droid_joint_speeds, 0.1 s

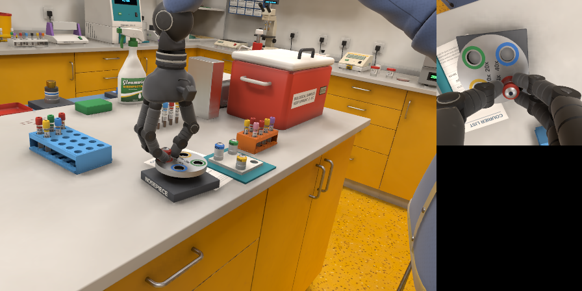R joints 120 17 -114 112 -66 21 126, 666 23 78, -1 0 -100, 55 84 0, 13, tips 0 -19 176, 15 14 178, -15 18 178. Torso joints 617. Base. Camera 298 658 380, 34 -87 -36, -91 -40 10

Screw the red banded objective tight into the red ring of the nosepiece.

[-0.08, 0.04, 0.10, 0.01, -0.09, -0.05, 1.80, 1.00, 0.000, -0.003, 0.018, 0.000, 0.000, 0.000, 0.000, 0.000, 0.000, 0.004, 0.000, 0.000, 0.00]
